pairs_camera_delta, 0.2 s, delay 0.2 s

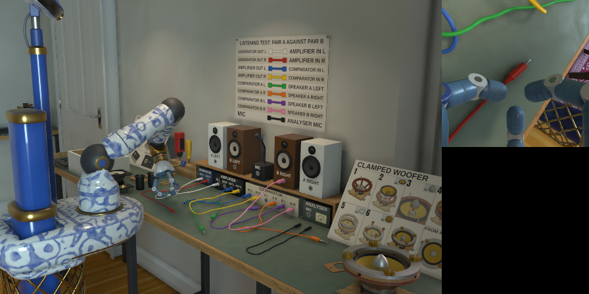R -213 201 1920, 28 90 -33, -58 -12 -81, 20, tips 0 -18 133, 16 10 132, -16 9 132. Base. Camera 642, 0 -98 -20

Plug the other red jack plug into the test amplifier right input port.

position x=+8 y=+18 z=-20 rotation rx=-0.1 ry=-0.9 rz=+0.3 grip=-1 thumb thumb_x=+0 thumb_y=+0 thumb_z=+0 index index_x=+0 index_y=+0 index_z=+0 middle middle_x=+1 middle_y=-1 middle_z=+0
